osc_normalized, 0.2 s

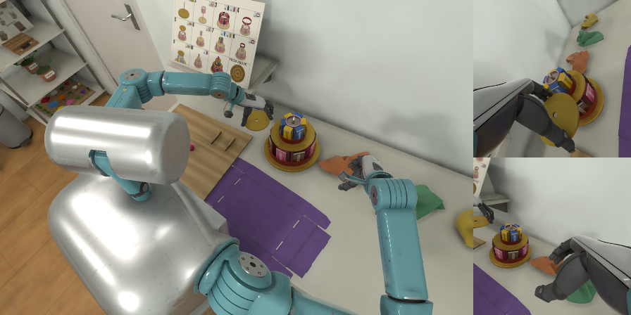R 476 -261 293, -4 42 -91, 99 10 0, 61, tips 15 9 124, 21 85 125, 4 85 125. L 547 132 210, 1 0 -100, -82 58 -1, 93, tips 15 7 124, 22 -102 126, 4 -99 125. Base. Camera 36 -333 990, 35 44 -83, 65 -75 -12

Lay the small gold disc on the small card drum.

[0.000, 0.000, 0.000, 0.000, 0.000, 0.000, -0.28, 0.000, 0.000, 0.000, 0.000, 0.000, 0.000, 0.000, 0.000, 0.000, 0.181, -0.211, 0.090, -0.001, 0.000, 0.130, -0.62, 0.000, 0.000, 0.000, 0.000, 0.000, 0.000, 0.000, 0.000, 0.000, 0.000, 0.000, 0.000]
